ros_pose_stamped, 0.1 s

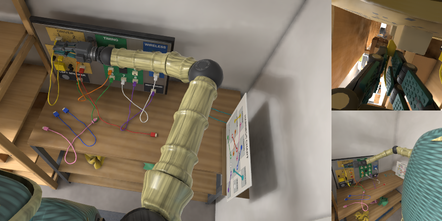R 909 19 1121, 37 93 -1, -3 0 -100, 11. Camera 33 -214 1954, 49 -17 -85, -21 -98 8
pose: {position: {x: 0.9087, y: 0.0193, z: 1.1213}, orientation: {x: -0.698, y: 0.141, z: -0.123, w: 0.692}}
gripper: {position: 0.0108}

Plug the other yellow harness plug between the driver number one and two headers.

pose: {position: {x: 0.9096, y: 0.0178, z: 1.1201}, orientation: {x: -0.697, y: 0.142, z: -0.126, w: 0.692}}
gripper: {position: 0.0000}
